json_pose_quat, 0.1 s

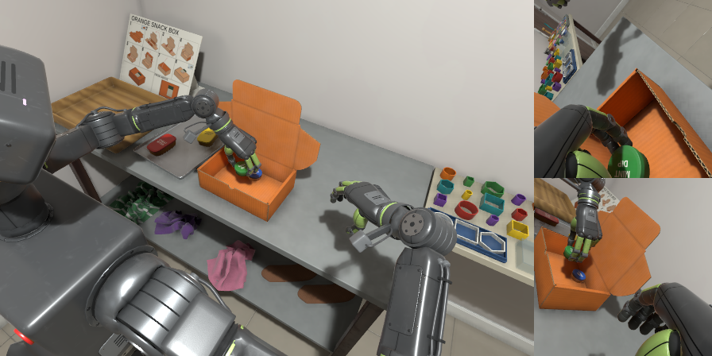R 428 -366 1037, 22 27 -94, 61 71 35, 60, tips 15 9 125, 21 84 125, 4 84 125, -13 85 121, -27 87 110. L 522 -34 939, 17 0 -98, 1 100 0, 42, tips 15 -18 124, 24 -74 125, 6 -76 125, -10 -43 56, -22 -42 51. Base. Camera -41 -400 1564, 64 32 -70, 49 -87 6
{"right": {"position": [0.428, -0.366, 1.037], "rotation": [0.056, 0.344, 0.922, 0.168], "gripper": 0.060, "thumb": [0.015, 0.009, 0.125], "index": [0.021, 0.084, 0.125], "middle": [0.004, 0.084, 0.125], "ring": [-0.013, 0.085, 0.121], "little": [-0.027, 0.087, 0.110]}, "left": {"position": [0.522, -0.034, 0.939], "rotation": [0.088, 0.004, 0.996, 0.001], "gripper": 0.042, "thumb": [0.015, -0.018, 0.124], "index": [0.024, -0.074, 0.125], "middle": [0.006, -0.076, 0.125], "ring": [-0.010, -0.043, 0.056], "little": [-0.022, -0.042, 0.051]}, "base": [0.000, 0.000, 0.000]}

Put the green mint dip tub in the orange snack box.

{"right": {"position": [0.429, -0.365, 1.037], "gripper": 0.061, "index": [0.021, 0.085, 0.125]}, "left": {"position": [0.520, -0.041, 0.905], "rotation": [0.090, 0.002, 0.996, -0.002], "gripper": 0.027, "thumb": [0.016, -0.038, 0.120], "index": [0.022, -0.064, 0.124], "middle": [0.006, -0.065, 0.123], "ring": [-0.011, -0.043, 0.056]}}
